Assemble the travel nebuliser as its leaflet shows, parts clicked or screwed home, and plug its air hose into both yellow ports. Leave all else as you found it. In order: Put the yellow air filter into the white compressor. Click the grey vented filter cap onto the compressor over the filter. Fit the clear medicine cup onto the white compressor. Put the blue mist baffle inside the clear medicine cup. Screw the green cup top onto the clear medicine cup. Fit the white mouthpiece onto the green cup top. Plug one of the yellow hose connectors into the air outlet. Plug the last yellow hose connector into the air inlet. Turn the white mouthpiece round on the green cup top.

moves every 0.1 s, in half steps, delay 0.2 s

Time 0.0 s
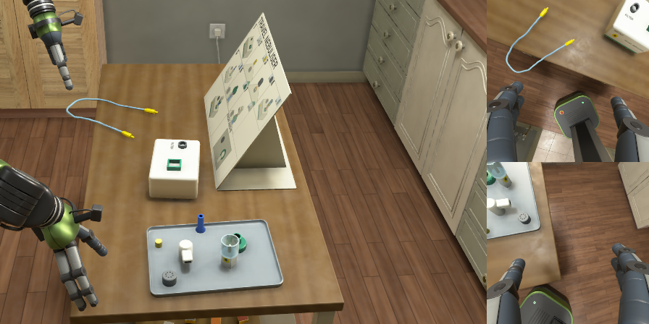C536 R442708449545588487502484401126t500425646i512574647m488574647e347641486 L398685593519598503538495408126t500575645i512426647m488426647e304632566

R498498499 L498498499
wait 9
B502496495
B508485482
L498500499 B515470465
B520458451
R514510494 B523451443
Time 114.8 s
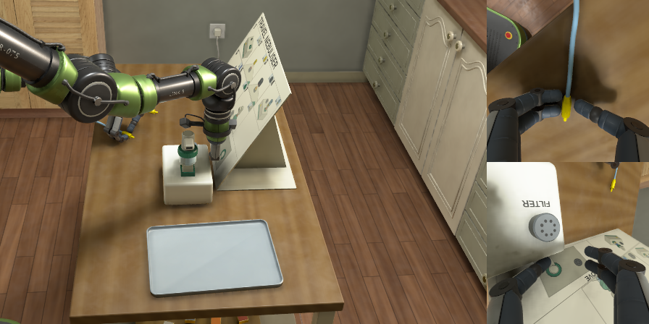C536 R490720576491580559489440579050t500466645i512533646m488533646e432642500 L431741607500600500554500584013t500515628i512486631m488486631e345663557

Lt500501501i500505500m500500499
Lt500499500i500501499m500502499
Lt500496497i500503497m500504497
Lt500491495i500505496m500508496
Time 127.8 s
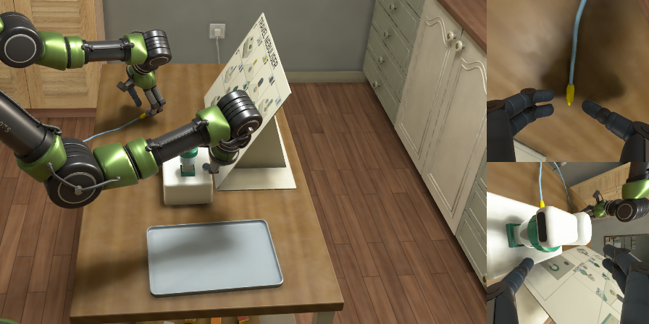C536 R487705554466549581492413549104t500439646i512560647m488560647e428674479 L441735631505600505426500567032t500525629i512476630m488476631e377658576

L491526496t500492496i500506498m500506498
L495518497t500497499i500502500m500502499
L496510499t500493497i500505498m500505498
L496504499t500503502i500499501m500498501
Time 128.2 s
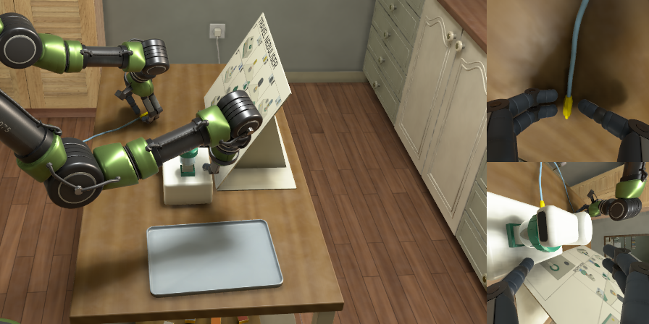C536 R487705554466549581492413549104t500439646i512560647m488560647e428674479 L439741630504600506425499566021t500519627i512480629m488481630e377658576

Lt500504503i500498502
Lt500506504i500497503
Lt500506504i500497503
Lt500506504i500497503
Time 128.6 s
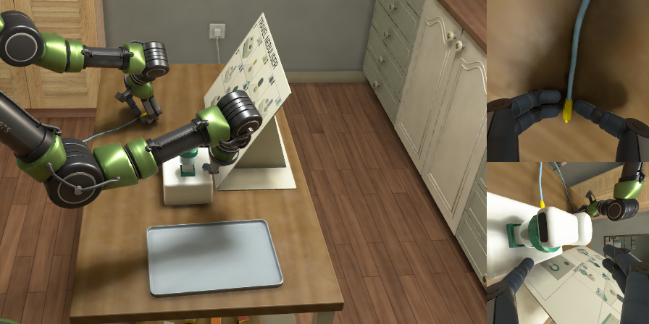C536 R487705554466549581492413549104t500439646i512560647m488560647e428674479 L439741630504600506424499566019t500518627i512482629m488481630e378657576

Lt500498502i500503501m500504500
L494506498t500497502i500504501
Lt500496501m500505500
L497508497t500496500i500505500m500505500
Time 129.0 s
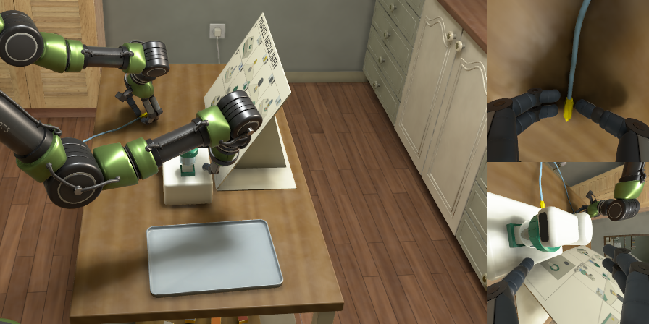C536 R487705554466549581492413549104t500439646i512560647m488560647e428674479 L439741630504600506424499565018t500517629i512483630m488482630e378657577

Lt500496500i500505500m500504500
Lt500496501m500505500
Li500504500m500505500
Lt500502501i500504501m500499500
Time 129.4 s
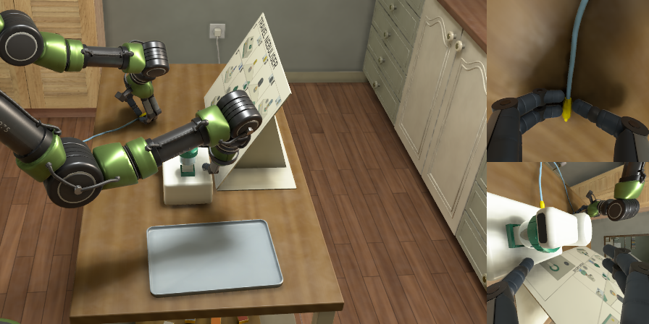C536 R487705554466549581492413549104t500439646i512560647m488560647e428674479 L439741630504600506424499565008t500513628i512488630m488487630e378657577

Lt500499500i500501500m500502499
Lt500495497i500504498m500505497
Lt500490495i500506496m500508496
Lm500508496
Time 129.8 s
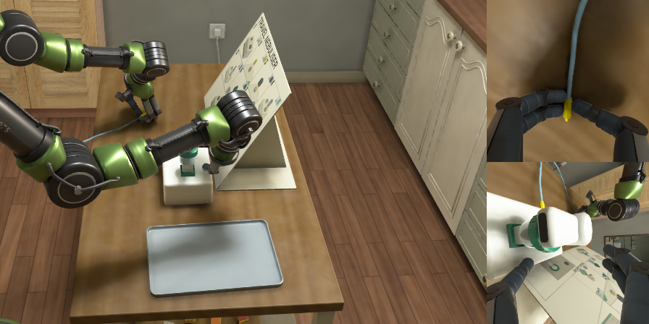C536 R487705554466549581492413549104t500439646i512560647m488560647e428674479 L440741630504600506424499565007t500513628i512490630m488488630e378657577

hold
hold
hold
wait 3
R496498501 L494498498t500488492i500510495m500511494
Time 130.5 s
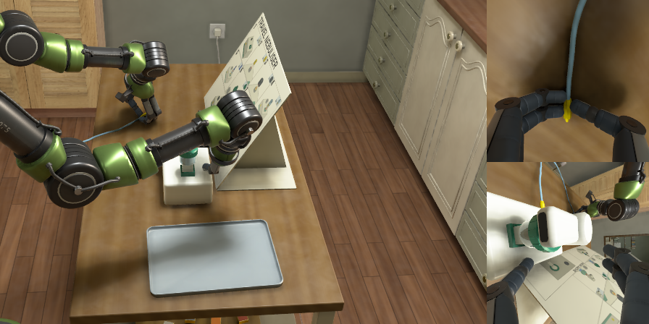C536 R487705554466549581492413549104t500439646i512560647m488560647e428674479 L440741630505600506424499565005t500511627i512490629m488489630e378657577

R494500500 L495488497t500484489i500513493m500514492
R490502499 L496472493498502499500t500484488
R488502499 L501456482498506499500i500514492
R484502498 L505444458496514499500t500487492i500513493
R482504499 L512440433492522498500t500491496i500511495m500511494
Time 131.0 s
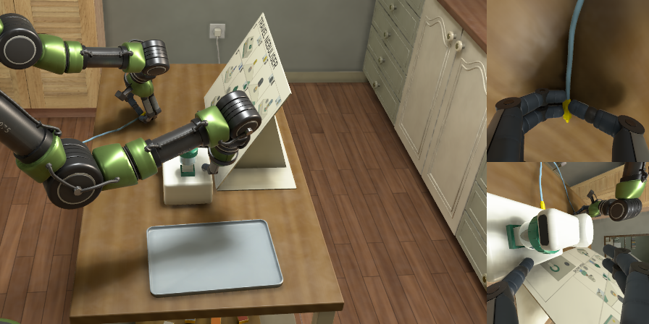C536 R487706554466549581492413549104t500439646i512560647m488560647e427675478 L440738629505600505425500566002t500508625i512490630m488489630e376660575

R482504499 L518444410490528497500i500510494
R485504500 L524450395490528497500t500489494i500512493m500513493
R490504499 L526458385490528497500t500487491i500514491m500514491
R492502500 L527464383490528497500t500488492i500513492m500513492
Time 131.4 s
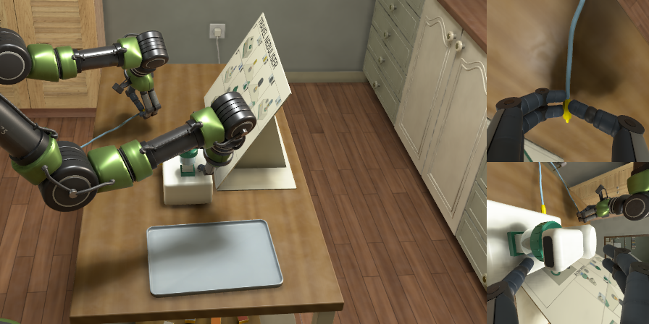C536 R484706554466549581492413549104t500439646i512560647m488560647e425676478 L442729616506600500435504576002t500509626i512490631m488489631e371667568

L525470381490528497500t500489494i500511493m500512493
L525474381493526496500t500490495i500510494m500511494
L527476381493526496500
L528480379491526496500t500490494
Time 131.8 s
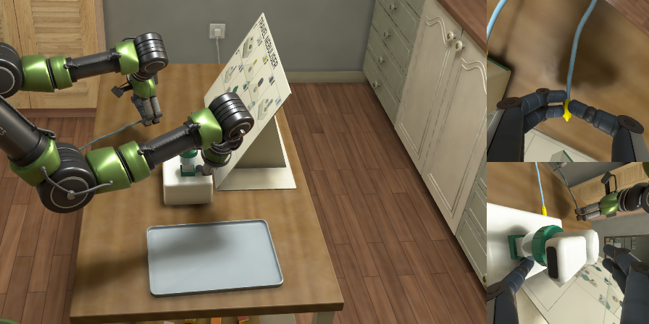C536 R483707554466549581492413549104t500439646i512560647m488560647e425676478 L447724597507600495448508585002t500509626i512490631m488489631e369670559

L528482379491526496500
R498500499 L528484379491526494500
Rt500498499 L530488380491526494500
L530490380491526494500
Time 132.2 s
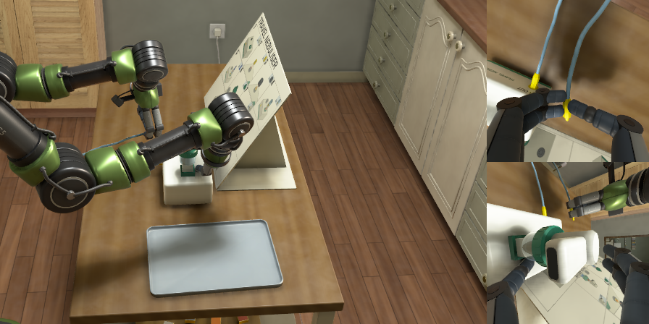C536 R483707554466549581492413549104t500439646i512560647m488560647e425676478 L452721577509599489461513591002t500508626i512490631m488489631e369672552

L532492380491528494500
L531494382490530491500
L530498396490530491500
Rt500497500 L529500415492528492500
